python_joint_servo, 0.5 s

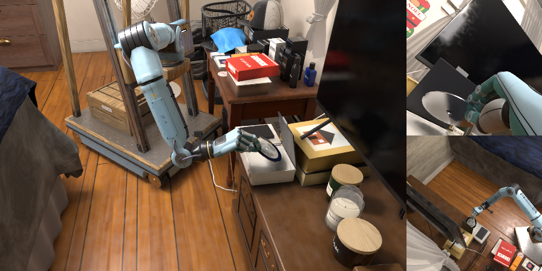R joints 61 67 23 95 -90 -81 19, 881 -311 134, 75 53 -40, 33 23 92, 0, tips 15 40 124, 24 52 125, 6 53 125, -10 42 56, -22 42 51. Torso joints 267. Camera 1222 -1064 778, -48 65 -59, 81 59 0
arm.servo_j([1.067, 1.162, 0.408, 1.662, -1.565, -1.418, 0.331])
arm.gripper.move(0.000)
arm.move_thumb(0.015, 0.040, 0.124)
arm.move_index(0.024, 0.052, 0.125)
arm.move_middle(0.006, 0.053, 0.125)
arm.move_ring(-0.010, 0.042, 0.056)
arm.move_little(-0.022, 0.042, 0.051)
torso.move(0.267)

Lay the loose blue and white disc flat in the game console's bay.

arm.servo_j([1.063, 1.160, 0.403, 1.672, -1.592, -1.432, 0.332])
arm.move_thumb(0.017, 0.052, 0.120)
arm.move_index(0.022, 0.046, 0.123)
arm.move_middle(0.005, 0.046, 0.122)
arm.move_ring(-0.010, 0.042, 0.057)
